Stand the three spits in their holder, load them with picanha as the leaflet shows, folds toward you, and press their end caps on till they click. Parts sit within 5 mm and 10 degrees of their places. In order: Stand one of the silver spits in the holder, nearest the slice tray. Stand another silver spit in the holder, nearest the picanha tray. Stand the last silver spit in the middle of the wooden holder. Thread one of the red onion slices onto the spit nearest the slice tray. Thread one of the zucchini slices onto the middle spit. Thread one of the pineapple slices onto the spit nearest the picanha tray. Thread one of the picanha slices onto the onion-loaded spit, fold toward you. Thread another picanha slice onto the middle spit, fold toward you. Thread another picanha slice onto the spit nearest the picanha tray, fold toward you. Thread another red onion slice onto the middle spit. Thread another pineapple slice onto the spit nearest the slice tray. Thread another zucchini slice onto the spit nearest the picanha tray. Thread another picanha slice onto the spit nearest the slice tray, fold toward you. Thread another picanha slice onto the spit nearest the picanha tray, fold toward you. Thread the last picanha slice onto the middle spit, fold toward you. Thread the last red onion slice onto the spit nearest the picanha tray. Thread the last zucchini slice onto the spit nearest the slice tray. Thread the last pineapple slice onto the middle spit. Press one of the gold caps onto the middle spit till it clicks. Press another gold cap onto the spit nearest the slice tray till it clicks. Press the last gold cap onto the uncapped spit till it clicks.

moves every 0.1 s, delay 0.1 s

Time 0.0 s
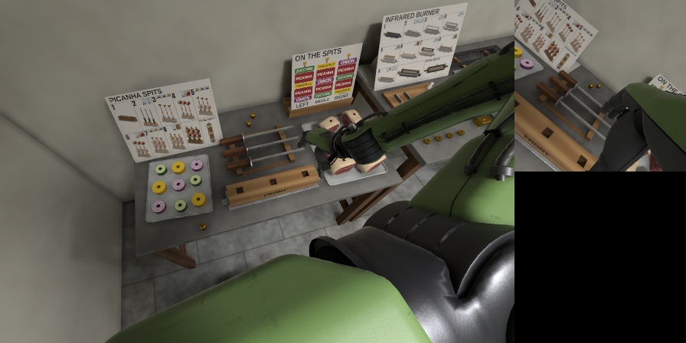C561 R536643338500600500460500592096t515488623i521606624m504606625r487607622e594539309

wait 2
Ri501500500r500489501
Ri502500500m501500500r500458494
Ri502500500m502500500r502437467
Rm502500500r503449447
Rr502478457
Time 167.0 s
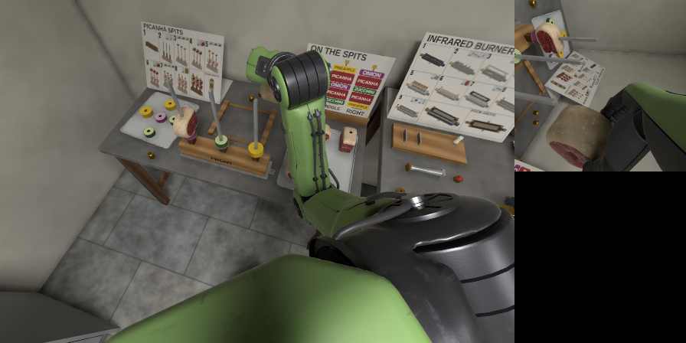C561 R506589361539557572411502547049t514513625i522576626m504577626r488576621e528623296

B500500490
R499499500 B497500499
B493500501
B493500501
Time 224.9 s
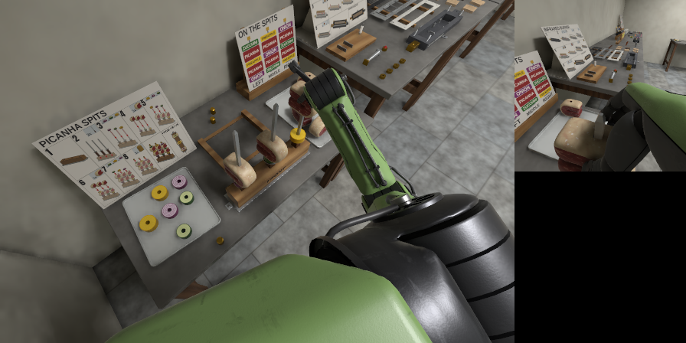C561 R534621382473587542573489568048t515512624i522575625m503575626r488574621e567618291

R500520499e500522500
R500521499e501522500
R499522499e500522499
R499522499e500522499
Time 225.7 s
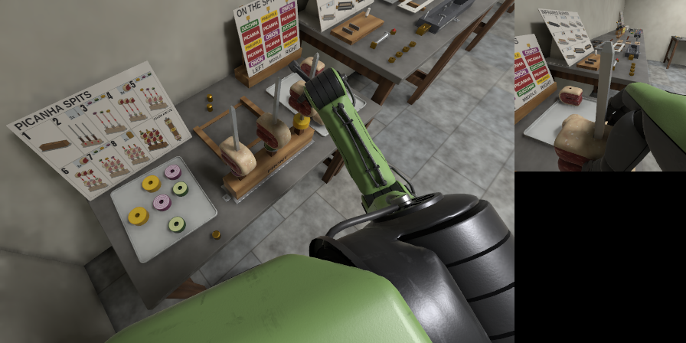C561 R534621382473587542573489568048t515512624i522575625m503575626r488574621e567618291

R500517499e500520502
R499512499e499518503
R499507499e499511502
hold
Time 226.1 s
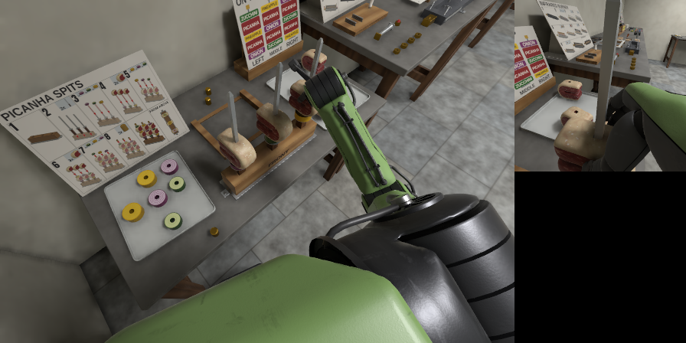C561 R534620382474587542573489567048t515512624i522575625m503575626r488574621e567617291

hold
hold
Rt501514499m500497498
hold
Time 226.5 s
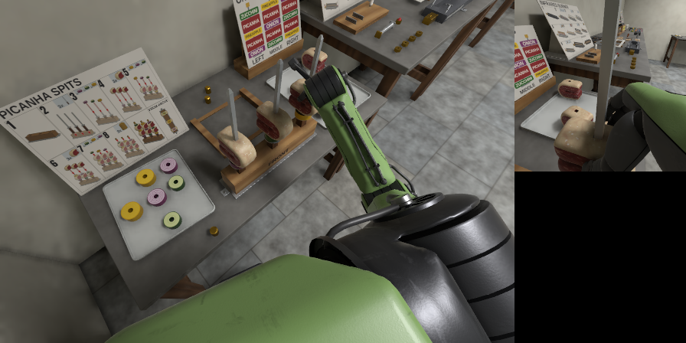C561 R534620382474587543573489567048t515512624i522575625m503575626r488574621e567617292

R499500500t501511499i500495499m500498499r500498500
Rt500504500i500498500m500499501r500499500
Rt500499500i500501500m500501501r500501500
Rt499498500i500502500m500502500r500502500
Rt500497500i500503500m500503500r500504500
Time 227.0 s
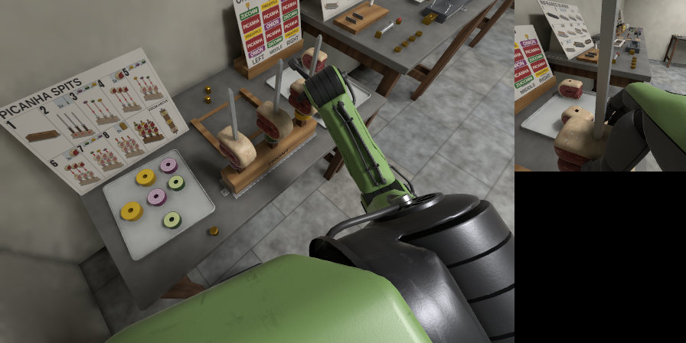C561 R534620382473587542573489568051t516510624i522576625m503576626r488575622e567617292

Rt500496500i500504500m500504500r500504500
Rt500491500i500512500m500513500r500513500
Rt500495500m501512499r500512500
Rt500498500m501508499
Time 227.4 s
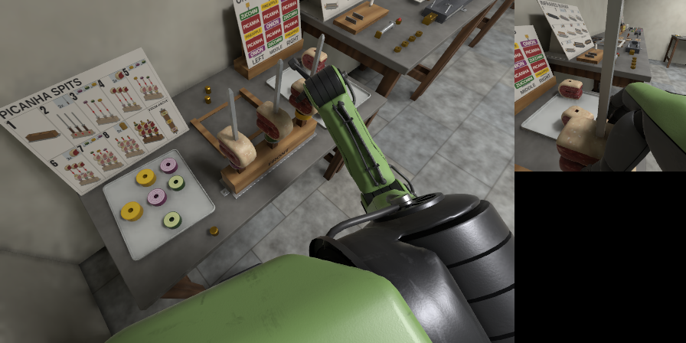C561 R534619382473587543573489568066t515504624i522585626m503585626r488584622e567617292

R500500500
Rt500501500
Ri499500500
R500497500
R500486500500502500500
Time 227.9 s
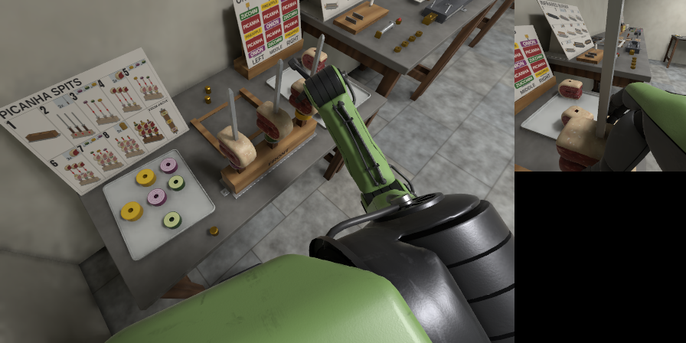C561 R534619382474587543573489568071t515504624i521590625m504590625r488590622e567617292

R500474500501503500500
R501465501502503500500
R502458500505503500500
R505448497510504501500
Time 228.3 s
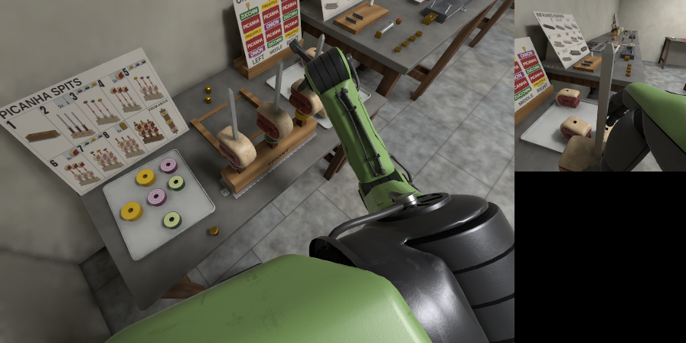C561 R534607383475585546576487564071t515504624i521589625m504590625r488590622e565615297

R507440494514504502500
R507437490516503502500
R507439487516503502500
R506449487514502502500
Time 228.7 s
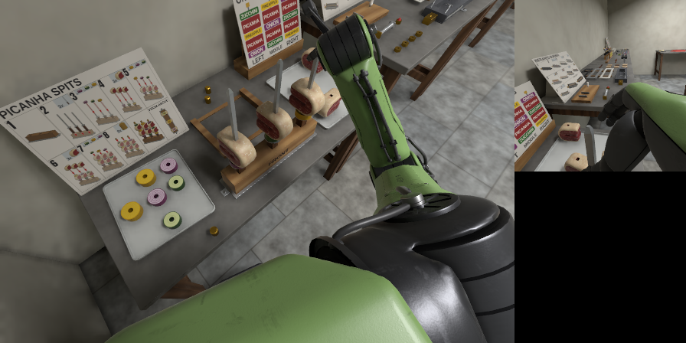C561 R537581380476573564579477556071t515504624i521589625m504590625r488590622e570607304

R504462488512501501500
R502479493
R500493498502500500500
hold
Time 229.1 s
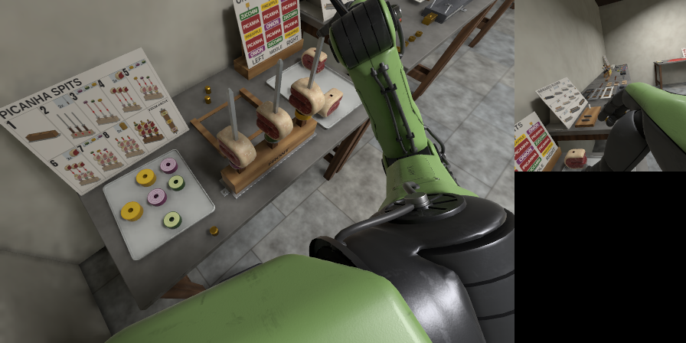C561 R539566377476563574581471551071t515504624i521589625m504590625r488590622e574600307

hold
hold
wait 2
R501501500
hold
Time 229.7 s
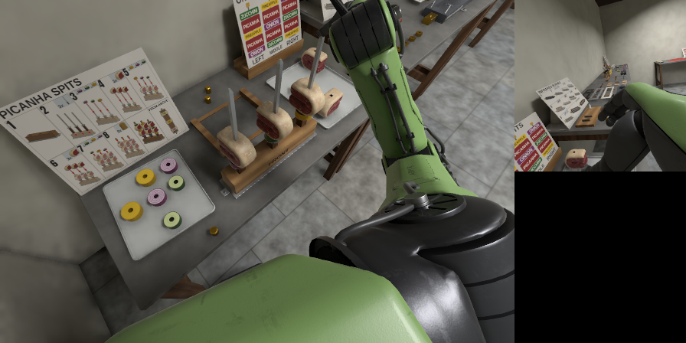C561 R539567377476563574581471551071t515504624i521589625m504590625r488590622e574600307

R500500500
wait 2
Ri500501500
Rt500496500i501505500m500503500r500493499
Rt500490500i502510500m501508500r500472491
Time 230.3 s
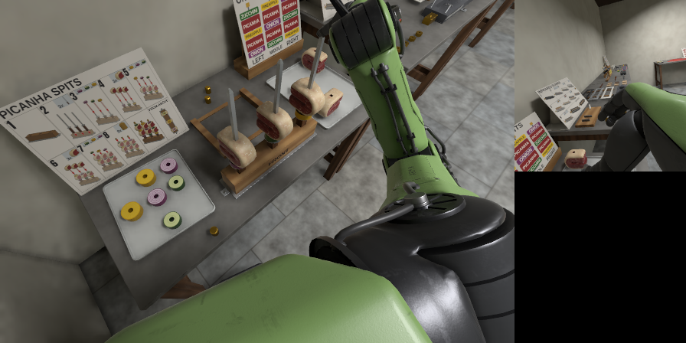C561 R539567377476563574581471551071t515504624i521590625m504590625r488590622e575600307

Rt500486499i503514499m502513500r502454467
Rt500488499i502508500m502513500r503460453
Ri501506499r502482459
Rm501504500r501496477
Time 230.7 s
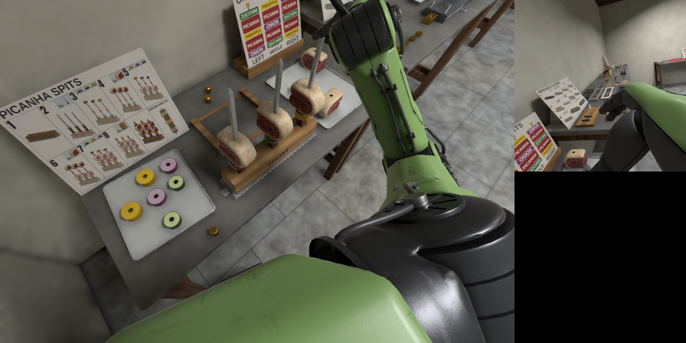C561 R539567377476563574581471551096t515491624i523604625m506602625r489544590e574600307

hold
Rr500500496
hold
B499500506
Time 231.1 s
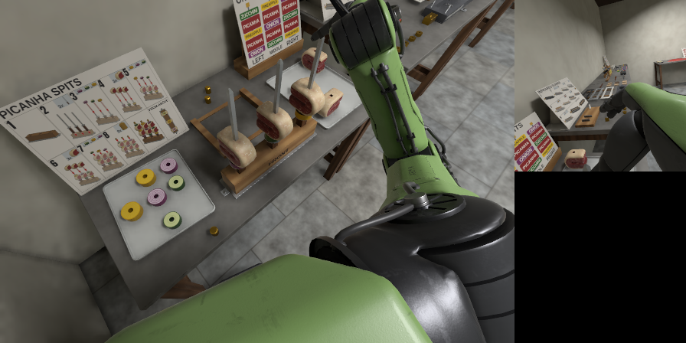C561 R539567377476563574581471551096t515488623i524606624m506606625r490540567e574600307

B497500519
R499500500 B494500534
R498500500 B491500547
R498499500 B490500557
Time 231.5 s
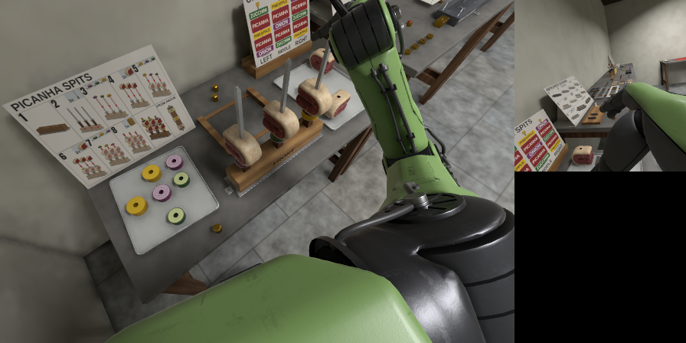C561 R539567377476563574581471552096t515488623i524606624m506606625r490540566e574600306

B489499565
R499500500500500500500 B488499571
B487499574
B486499574
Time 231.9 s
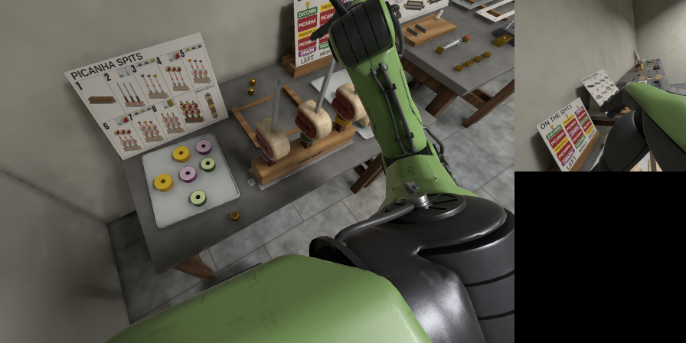C561 R538567377476563574580471552096t515488623i524606624m506606625r490540566e574600307

B487499572
B488499567
B490499559
B491500549
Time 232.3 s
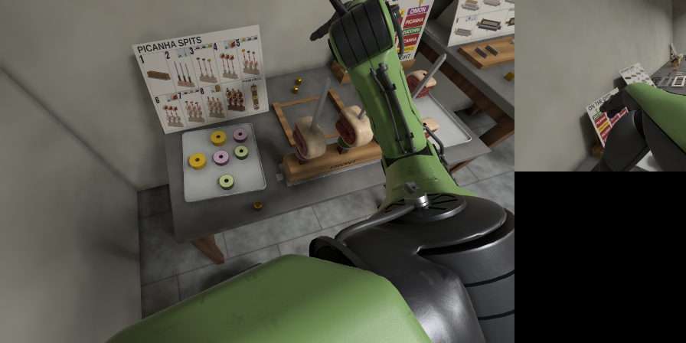C561 R538567377476563574580471552096t515488623i524606624m506606625r490540566e574600307

B493500538
B495500525
R501500500 B498500512
hold
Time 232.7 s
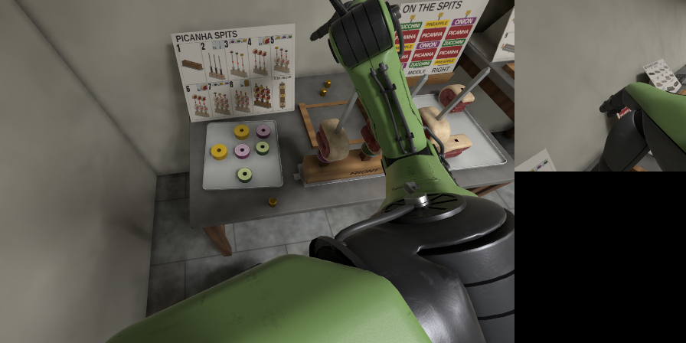C561 R539567377476563574580471552096t515488623i524606624m506606625r490540566e574600307

hold
R500500500
hold
hold
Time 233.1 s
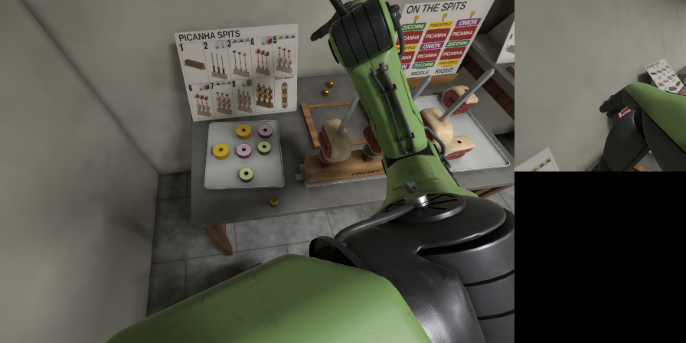C561 R539567377476563574580471552096t515488623i524606624m506606625r490540566e574600307

hold
R493513504497497499500t500506502i500498501m500498500
R486527508494494498500t500516501i500489501m500489500
R478542510491490497500t500516501i500489501m500488500
R473553510490488496500i500488500m500488500
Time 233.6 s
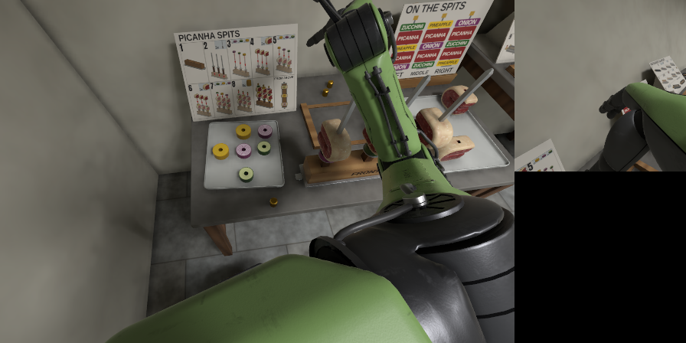C561 R536573378474567570578472556093t515494625i524602625m506602625r490540566e572604305

R470558507490487496500t500499500i500499500m500498500
R470559504490487497500t500506500i500495500m500495500r500500499
R469559500490488497500t500502500i500499500m500499500r500499500
R469560496490488498500t500508500i500497500m500497500r500500499
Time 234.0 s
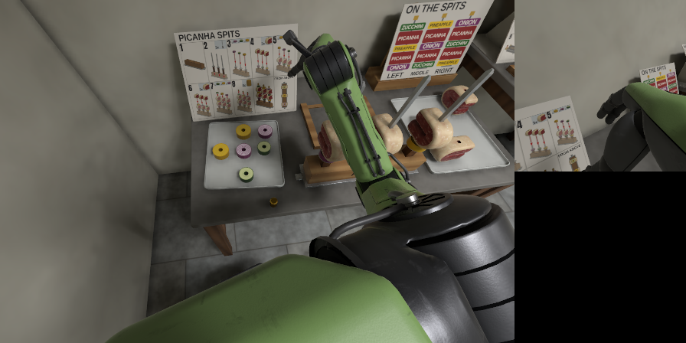C561 R523597381466578553564478573074t515504625i524593626m506593625r490540566e563616297

R469559491491488499500t500510500i500496501m500496500r500500497
R470558487492488499500t500501500i500499500m500499500r500500501
R470557484493488499500t500495500i500498500m500498500
R469557481493489500500r500500502
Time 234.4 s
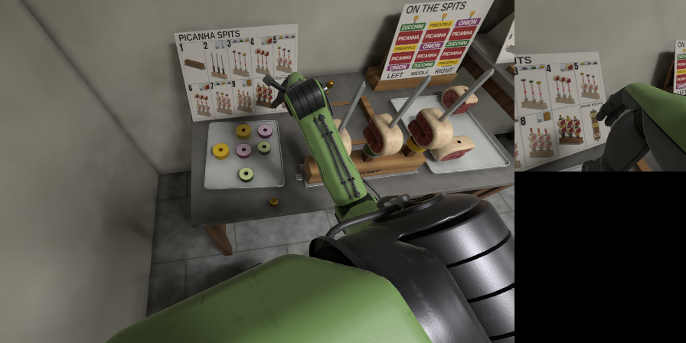C561 R510624377461585535549487586060t515513625i524588626m506588625r490540564e552626286

R469555478493489500500
R470552476493490500500
R474543477495492501500
R480532480496494501500
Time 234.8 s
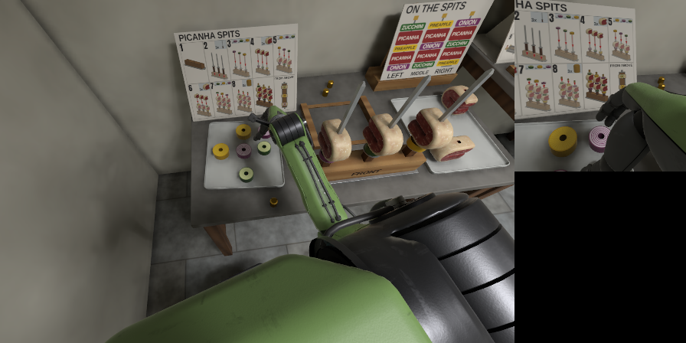C561 R497648367457588519534496594066t515506625i524588626m506588625r490540566e543633273

R489518488
R496506496499499500500
hold
hold
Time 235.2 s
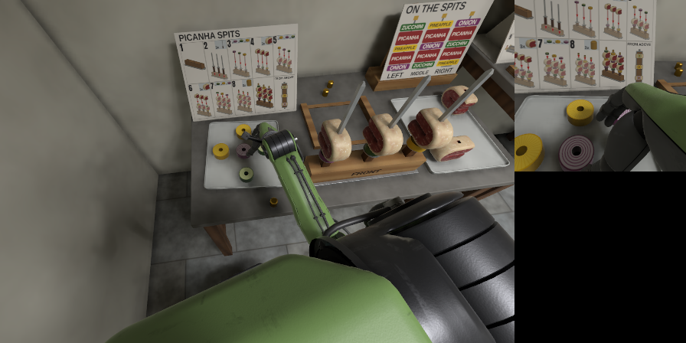C561 R492657362455588513529500596066t515506625i524588626m506588625r490540566e539635267

hold
R490506503500497500500
R480514505500495500500
R479517505500495500500
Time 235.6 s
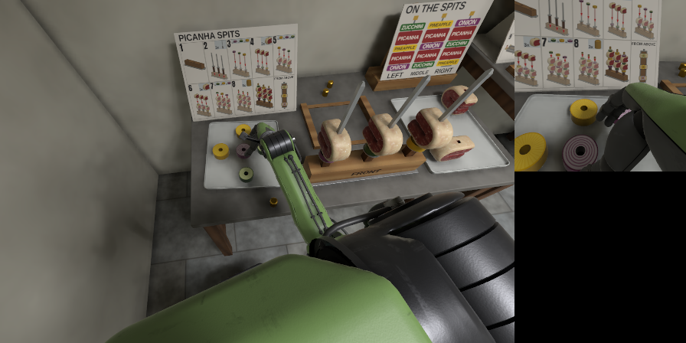C561 R489659362455588512526500597066t515506625i524588626m506588625r490540566e537635267

R485516503500496500500
R492516501
R498516500
R500510500
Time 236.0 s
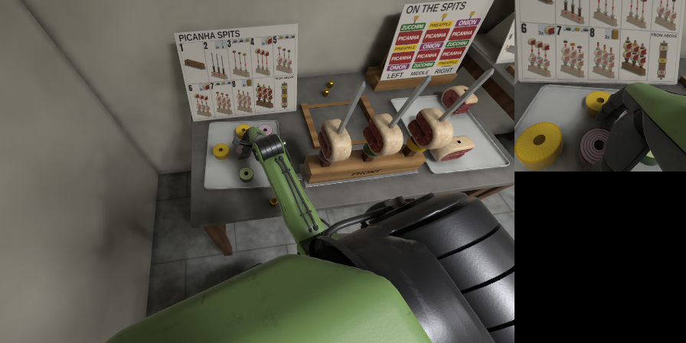C561 R483666363454588510521500598066t515506625i524588626m506588625r490540566e532634268

hold
R500501500500500500500
hold
Rt500503500i500498500m500496500
Rt500511500i500490500m500489500
hold
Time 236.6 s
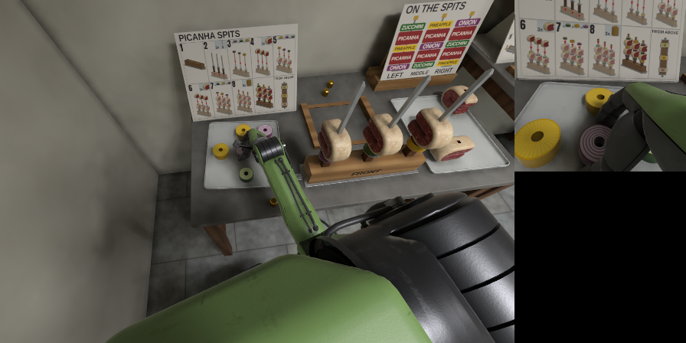C561 R483668364454588510521500598064t515508625i524586626m507586625r490540566e532635268

Rt500503500i500496500m500495500
Ri500497500
Rt500502499i500498499m499498499
Rt500508499i500496499m499496499r500500497
Rt500509499i500496499m499495499
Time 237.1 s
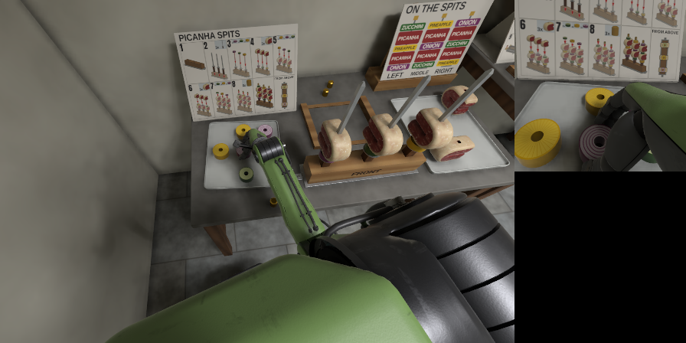C561 R483668364454588510521500598050t515513625i524578626m507579625r490540566e532635268

R499498500i500495500m500495500r500500497
R500489500m500494500r500500497
R503477501500501500500t501508499
R513469505500504499500r500500497
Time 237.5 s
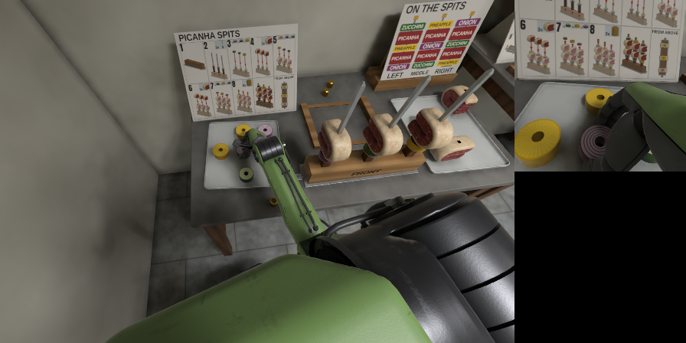C561 R483666363454588510521500598047t515515624i524576625m506577625r490540562e532635268

R524466508499507499500r500501497
R535461510499511498500
R543456511499514498500t500507499m500496499r500501498
R546452508499516498500r500501498
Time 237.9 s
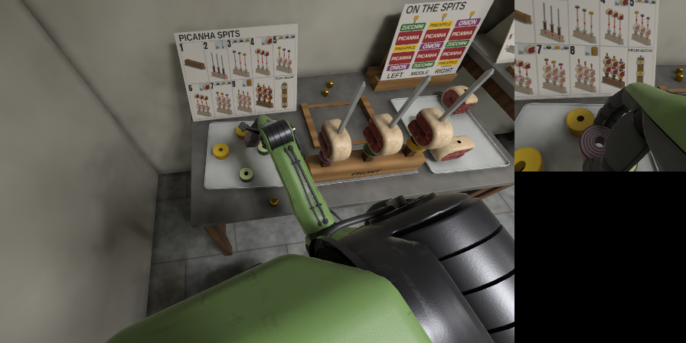C561 R493651367457589514532501595046t516516624i524576626m506577625r490541559e538633273

R546450503500517498500t500506500r500501499
R545450498501518498500i499497500m500497499
R543451495502518498500
R537458494503516498500i500498499r500500501
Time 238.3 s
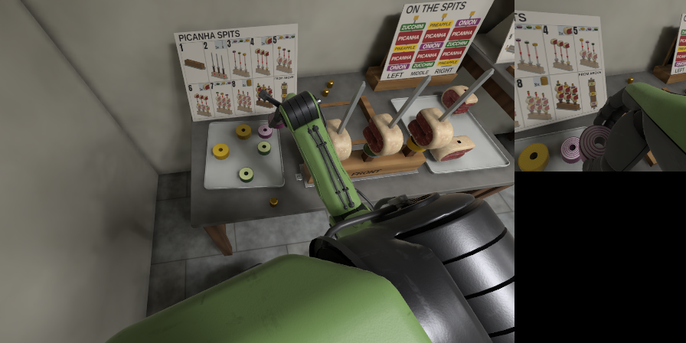C561 R513630368464590524555499584046t515515624i524576626m506576625r490542557e552627284

R528467493503512499500t500505499
R515481495501507499500r500500501
Rt500507499
Rt500509499i499497500m500496499
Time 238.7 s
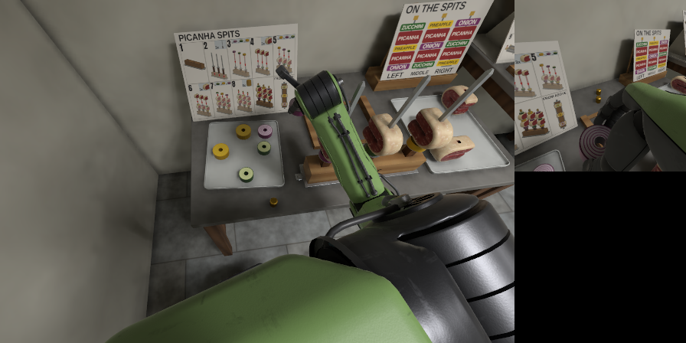C561 R525616366471590533569495572047t515515624i524576625m506577625r490542558e561621290

R500500501500500500500r500500499
Rt500509499i499496500m500495499r500501498
R500497500
R500492500e501492499
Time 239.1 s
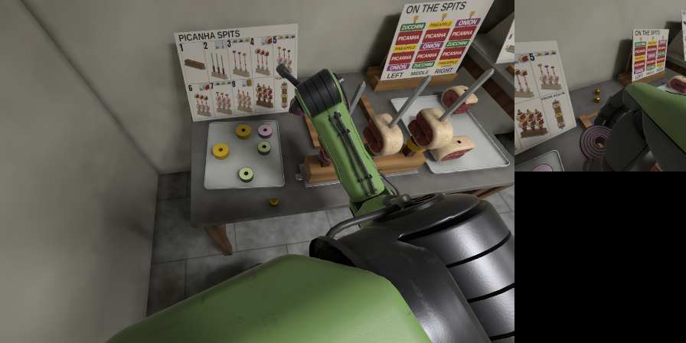C561 R525616366471590533569495572046t515515624i523576625m506577625r490542557e561621290

R500487500e501486498
R500482499e501481498
R500478499e500479500
R500474500e499477503
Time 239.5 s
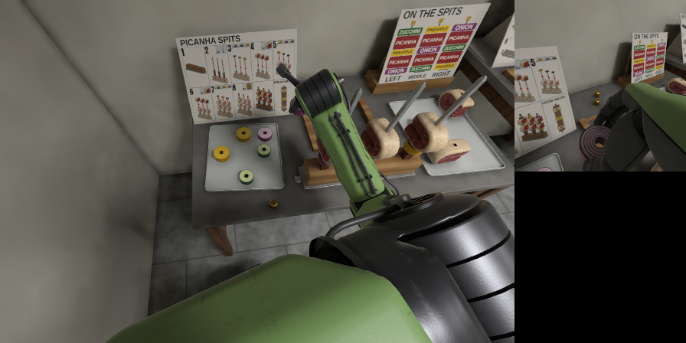C561 R525616366471590533569495572046t515515624i523576625m506576625r490543556e561621290

R500474500e499477503
R500475500e500477502
R500477500e500478500
R500477500e500478501
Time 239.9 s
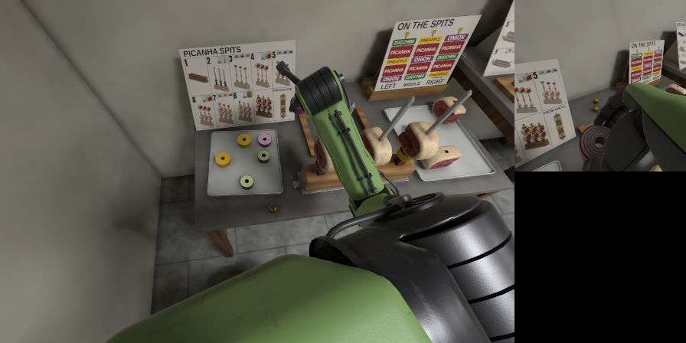C561 R525615366472590533569495572046t515515624i523576625m506576625r490543556e561621291

R500477500e500478501
R500478500t500508499m500496499e501478500
R500479500e501478499
R501479500e501478499
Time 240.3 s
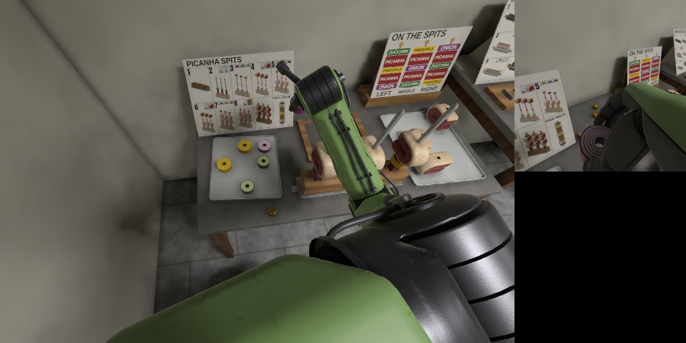C561 R525614366472590533569495572046t515515624i523576625m506576625r490543556e561621291

R501477500e501478500
R500476499e500478501
R500478500e500479500
R500478500e500479500
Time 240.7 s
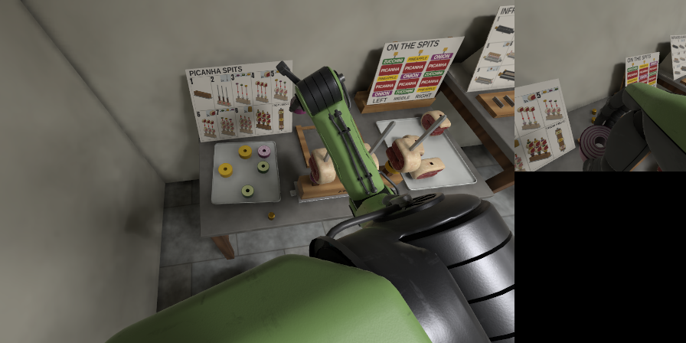C561 R525614366472590533569495572046t515515624i523576625m506576625r490543556e561621291

R500477500e500478500
R500477500e500478500
R500479500e501479499
R500483499e502480497
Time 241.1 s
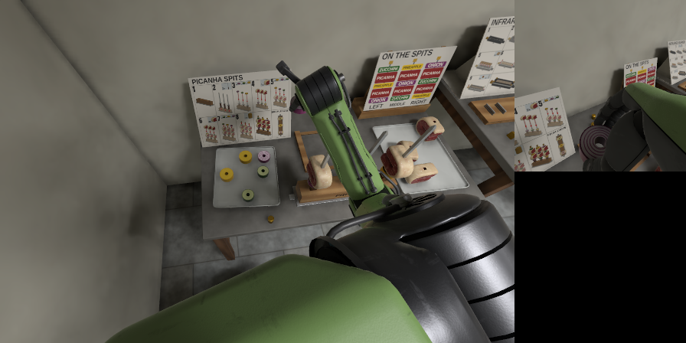C561 R525614366472590533569495572046t515515624i523576625m506576625r490543556e561621291

R500487499e502484496
R500492500e501490498
Re500497500
hold
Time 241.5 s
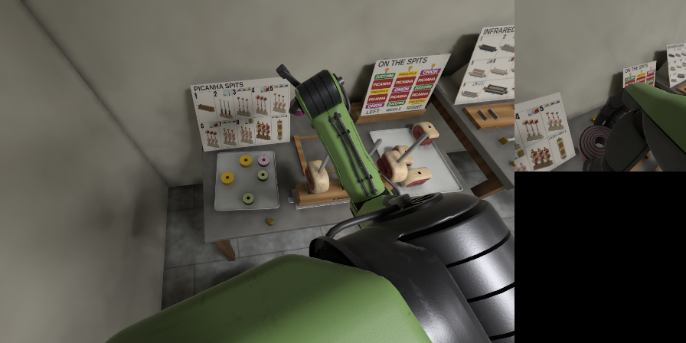C561 R526616366471590533569495572046t515515624i523576625m506576625r490543556e562621290

hold
hold
hold
B500500498
B500500487
